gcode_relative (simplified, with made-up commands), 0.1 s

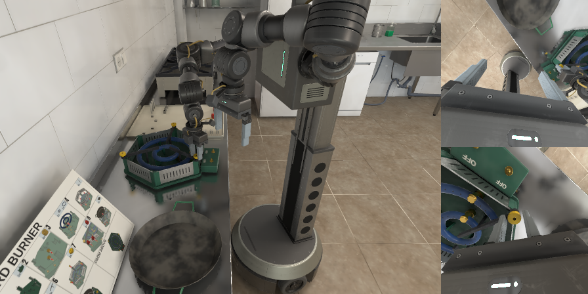R 475 30 123, 0 0 -100, -47 88 0, 35. L 418 323 384, 0 0 -100, 38 -93 0, 110. Base. Camera 643 986 790, -23 -81 -54, -96 28 -1

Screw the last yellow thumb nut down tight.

T1 G91 G1 X-0.4 Y-0.2 Z0.3 A0.0 B0.0 C12.8 S34.7
